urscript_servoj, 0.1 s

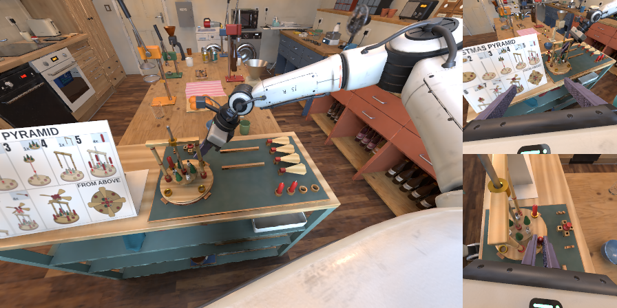R joints 108 35 -121 99 -74 34 -7, 540 -55 97, 27 49 -83, 88 -48 0, 15. L joints -21 43 75 138 -70 97 -8, 306 345 261, 65 -51 -56, -54 -83 12, 128. Torso joints 388. Base. Head -21 47. Camera 145 -28 497, 64 -24 -73, -35 -94 0
servoj([1.8796, 0.6116, -2.1187, 1.7214, -1.2851, 0.5940, -0.1248]) # right
rq_move(226) # right
servoj([-0.3663, 0.7571, 1.3039, 2.4076, -1.2200, 1.6969, -0.1447]) # left
rq_move(0) # left
set_torso([0.388])
set_base([0.000, 0.000, 0.0000])
set_head([-0.3601, 0.8131])

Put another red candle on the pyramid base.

servoj([1.8726, 0.6127, -2.1198, 1.7174, -1.2869, 0.5911, -0.1301]) # right
rq_move(255) # right
set_base([0.000, 0.000, 0.0001])
